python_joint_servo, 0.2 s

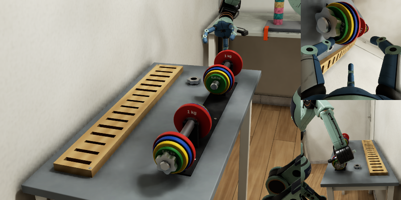R joints 42 40 96 43 98 -149, 351 -127 140, -7 92 -39, 15 40 90, 100, tips 0 -52 147, 53 30 146, -52 30 146. Torso joints 245. Base. Camera 0 1406 635, 36 -83 -42, -93 -37 -6
arm.servo_j([0.727, 0.706, 1.676, 0.755, 1.707, -2.593])
arm.gripper.move(0.100)
arm.move_thumb(0.000, -0.052, 0.147)
arm.move_index(0.053, 0.030, 0.146)
arm.move_middle(-0.052, 0.030, 0.146)
torso.move(0.245)
base.move(0.000, 0.000, 0.000)

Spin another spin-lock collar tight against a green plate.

arm.servo_j([0.730, 0.733, 1.688, 0.752, 1.680, -2.617])
arm.gripper.move(0.108)
arm.move_thumb(0.000, -0.064, 0.146)
arm.move_middle(-0.053, 0.031, 0.146)
